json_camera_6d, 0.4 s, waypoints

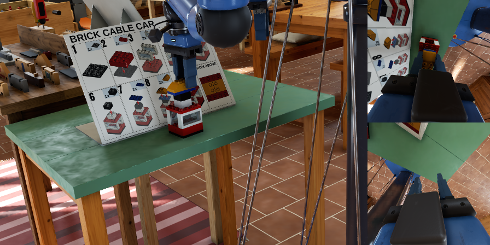R 215 -242 1390, 10 94 34, 28 -35 89, 43. L 6 -103 1266, 9 94 34, 59 22 -78, 31. Base. Camera 460, -10 -94 -34
{"right": {"position": [0.215, -0.242, 1.390], "rotation": [-0.954, -0.003, 0.299, 0.280, -0.353, 0.893], "gripper": 0.043}, "left": {"position": [0.006, -0.103, 1.266], "rotation": [0.804, -0.269, 0.530, 0.587, 0.220, -0.779], "gripper": 0.031}, "base": [0.000, 0.000, 0.000]}

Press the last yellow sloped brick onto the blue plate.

{"right": {"position": [0.214, -0.243, 1.391], "rotation": [-0.954, -0.002, 0.299, 0.280, -0.352, 0.893], "gripper": 0.043}, "left": {"position": [0.006, -0.102, 1.266], "rotation": [0.804, -0.270, 0.530, 0.587, 0.220, -0.779], "gripper": 0.043}, "base": [0.000, 0.000, 0.000]}
